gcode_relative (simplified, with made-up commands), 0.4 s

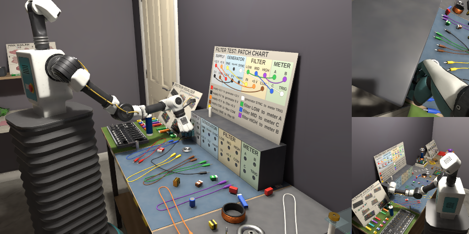R 587 -385 39, 41 18 -89, -36 -87 -34, 2, tips 16 35 106, 18 58 108, 7 45 63, -10 42 56, -22 42 51. Base. Camera -494 -1337 637, 68 67 -32, 69 -72 -3

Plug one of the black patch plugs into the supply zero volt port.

G91 G1 X-0.8 Y0.8 Z3.7 A0.0 B0.0 C0.3 S37.4
M100 (thumb) -3.7 -21.8 7.1
M100 (index) -3.6 27.1 5.9
M100 (middle) 0.0 -0.5 5.4
M100 (ring) 0.5 -1.7 6.6
M100 (little) -0.4 -1.2 4.2
